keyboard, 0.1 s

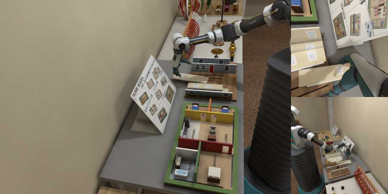R 149 972 1474, 53 81 24, -73 58 -37, 92, tips 15 -7 125, 23 100 125, 7 100 125, -10 40 66, -22 39 60. Base. Camera 1078, -7 62 78, 99 12 0

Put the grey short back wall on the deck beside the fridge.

> f1 w1 e4 j1
